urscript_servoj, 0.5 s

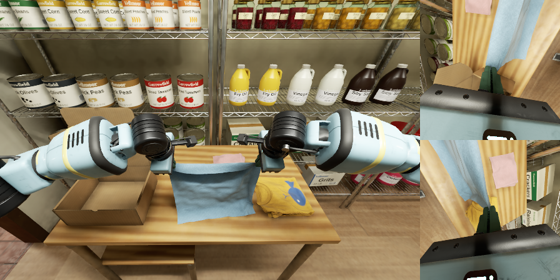R joints 98 42 -87 112 -116 82 -18, 506 -164 1072, 46 3 -89, 89 0 46, 2. L joints 88 35 -76 111 58 -91 -18, 502 128 1068, 46 -3 -89, -89 -1 -46, 2. Torso joints 510. Base. Head 0 36. Camera 111 0 1451, 81 0 -59, 0 -100 0
servoj([1.7039, 0.7249, -1.5148, 1.9604, -2.0246, 1.4253, -0.3205]) # right
rq_move(250) # right
servoj([1.5334, 0.6055, -1.3237, 1.9396, 1.0072, -1.5838, -0.3127]) # left
rq_move(251) # left
set_torso([0.510])
set_base([0.000, 0.000, 0.0000])
set_head([0.0014, 0.6259])

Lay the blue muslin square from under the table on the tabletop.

servoj([1.6375, 0.6911, -1.5543, 1.8632, -2.1643, 1.3211, -0.3391]) # right
servoj([1.4922, 0.5807, -1.3876, 1.8376, 0.8771, -1.4627, -0.3443]) # left
rq_move(248) # left
set_base([0.000, 0.000, -0.0001])
